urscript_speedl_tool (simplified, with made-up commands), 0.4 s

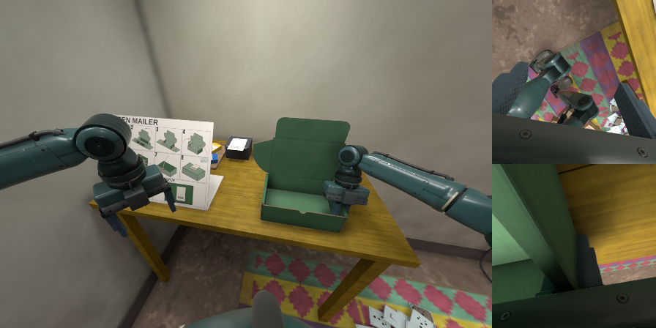R 288 442 316, -8 92 -38, 98 1 -19, 9. L -227 326 242, -1 100 0, 78 0 63, 95. Base. Camera 1244, 0 58 82, 100 0 0

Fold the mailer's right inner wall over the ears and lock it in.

right: speedl(in_tool([0.006, 0.001, 0.007, 0.00, 0.01, 0.00]), a=5)
right: rq_move(235)
left: speedl(in_tool([0.001, -0.001, -0.001, -0.01, 0.00, 0.00]), a=5)
left: rq_move(34)
set_base([0.000, 0.000, 0.000])
